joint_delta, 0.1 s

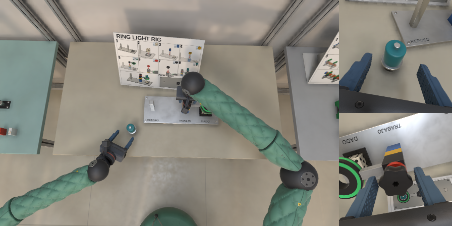R joints 101 25 -90 80 -82 95 -123, 892 -50 173, 1 0 -100, 2 100 0, 56. L joints 79 69 -80 132 45 -51 -127, 725 244 97, 76 -34 -55, -40 -92 1, 70. Torso joints 533. Base. Camera 587 29 1106, 25 0 -97, 4 -100 1

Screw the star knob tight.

R497500504500498502436460 B500500500
